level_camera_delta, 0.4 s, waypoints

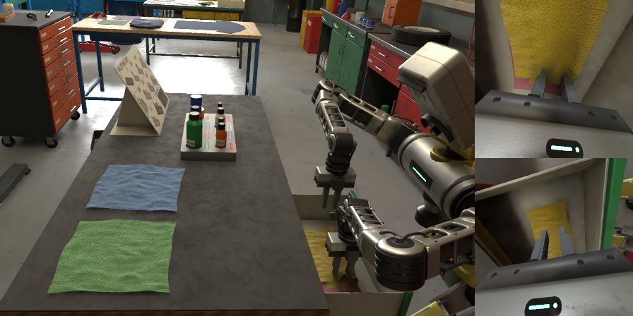R 324 676 1032, 0 100 0, 100 0 5, 22. L 337 778 845, 0 100 0, 100 0 5, 27. Base. Camera 1474, 3 46 89, 100 -6 0

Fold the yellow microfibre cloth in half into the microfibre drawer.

R500500500500499500500 L500500500500500500494 B500500500
